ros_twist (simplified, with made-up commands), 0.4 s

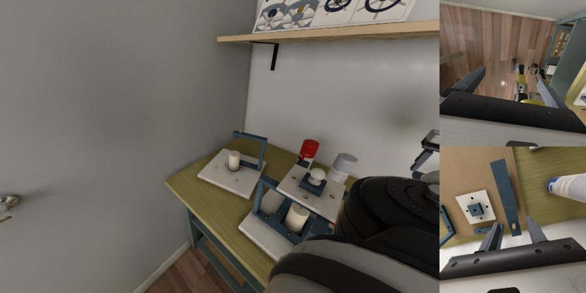R -55 -769 1049, 0 -1 -100, 100 7 0, 53. L 305 263 1133, 0 0 -100, 0 -100 0, 110. Base. Head -40 33. Camera 108 -58 1361, 64 -54 -55, -65 -76 0

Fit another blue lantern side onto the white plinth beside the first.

right_twist: {linear: {x: -0.002, y: -0.001, z: -0.009}, angular: {x: 0.01, y: -0.01, z: 0.01}}
right_gripper: {position: 0.053}
left_twist: {linear: {x: 0.000, y: 0.000, z: 0.000}, angular: {x: 0.00, y: 0.00, z: 0.00}}
left_gripper: {position: 0.110}
cmd_vel: {linear: {x: 0.000, y: 0.000}, angular: {z: 0.000}}
head: {pan: 0.00, tilt: 0.00}
